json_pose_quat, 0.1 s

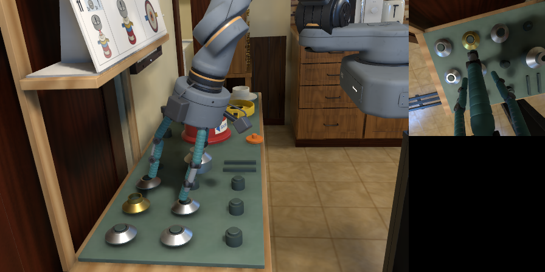R 530 299 82, 34 -1 -94, 46 -87 17, 80. Camera 374 932 434, 14 -92 -38, -99 -12 -6
{"arm": {"position": [0.530, 0.299, 0.082], "rotation": [0.046, 0.953, 0.252, 0.165], "gripper": 0.080}}

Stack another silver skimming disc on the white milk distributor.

{"arm": {"position": [0.531, 0.298, 0.073], "rotation": [0.042, 0.952, 0.253, 0.169]}}
